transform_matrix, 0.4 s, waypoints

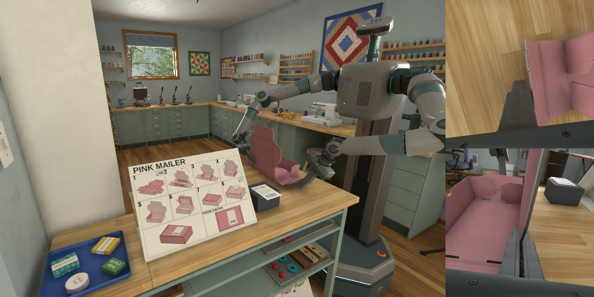R 617 -238 54, 7 95 -31, 100 -7 0, 2. L 565 96 31, 17 -46 -87, -7 -89 45, 0. Base. Camera 1344 823 544, -41 -86 -30, -90 44 -1
right matrix: 0.026 0.997 0.069 0.617 0.305 -0.073 0.949 -0.238 0.952 -0.003 -0.306 0.054; gripper: 0.002
left matrix: 0.983 -0.067 0.169 0.565 0.018 -0.889 -0.458 0.096 0.181 0.454 -0.873 0.031; gripper: 0.000
base: 0.000 0.000 0.000

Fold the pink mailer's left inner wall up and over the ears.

right matrix: 0.020 0.997 0.071 0.616 0.290 -0.073 0.954 -0.238 0.957 0.001 -0.291 0.051; gripper: 0.000
left matrix: 0.984 -0.065 0.168 0.561 0.038 -0.837 -0.547 0.053 0.176 0.544 -0.820 0.023
